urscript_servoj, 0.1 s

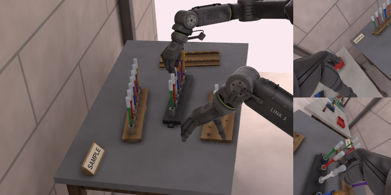R joints 64 44 -63 94 85 -62 -22, 554 -123 960, 3 4 -100, 44 90 5, 0, tips 9 33 102, 23 49 105, 5 40 103, -9 36 47, -18 35 43. L joints -66 73 94 125 88 -81 18, 363 437 1117, 0 0 -100, -100 0 0, 81, tips 13 10 103, 18 -89 104, 3 -90 105, -11 -90 102, -24 -88 86. Torso joints 725. Base. Camera 217 1435 1929, 23 -80 -56, -97 -22 -9
servoj([1.1196, 0.7669, -1.0983, 1.6438, 1.4903, -1.0784, -0.3857]) # right
rq_move(255) # right
set_thumb([0.009, 0.033, 0.102]) # right
set_index([0.023, 0.049, 0.105]) # right
set_middle([0.005, 0.040, 0.103]) # right
set_ring([-0.009, 0.036, 0.047]) # right
set_little([-0.018, 0.035, 0.043]) # right
servoj([-1.1520, 1.2711, 1.6369, 2.1855, 1.5391, -1.4097, 0.3201]) # left
rq_move(0) # left
set_thumb([0.013, 0.010, 0.103]) # left
set_index([0.018, -0.089, 0.104]) # left
set_middle([0.003, -0.090, 0.105]) # left
set_ring([-0.011, -0.090, 0.102]) # left
set_little([-0.024, -0.088, 0.086]) # left
set_torso([0.725])
set_base([0.000, 0.000, 0.0000])

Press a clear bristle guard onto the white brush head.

servoj([1.1378, 0.7692, -1.0912, 1.6537, 1.4967, -1.0994, -0.3720]) # right
set_thumb([0.016, 0.047, 0.097]) # right
set_index([0.017, 0.033, 0.098]) # right
set_ring([-0.009, 0.037, 0.047]) # right
servoj([-1.1512, 1.2710, 1.6381, 2.1855, 1.5400, -1.4111, 0.3199]) # left
